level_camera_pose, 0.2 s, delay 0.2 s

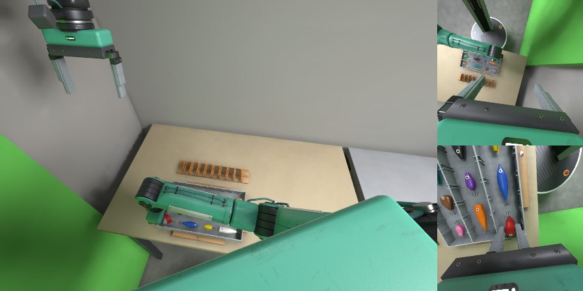R -204 763 270, 1 100 -1, -16 0 -99, 24. L -280 268 384, -5 96 -27, -100 -2 9, 110. Base. Head -19 50. Camera 1647, 0 77 63, 100 0 0
R449691317501600499484500401024 L430567346495596473400498509110 B500500500 E500500

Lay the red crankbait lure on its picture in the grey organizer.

R449696317500600500485500401022 L430567346495596472400497509110
